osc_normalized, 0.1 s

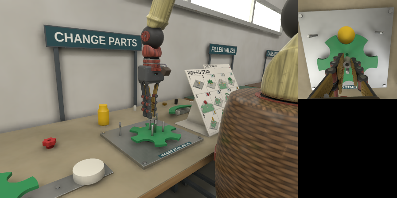R 457 -81 928, 0 0 -100, -42 -91 0, 16. Base. Camera 182 525 1140, 41 -88 -23, -90 -43 2

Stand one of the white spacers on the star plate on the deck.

[0.000, 0.000, -0.017, 0.000, 0.000, 0.000, 0.87, 0.000, 0.000, 0.000]
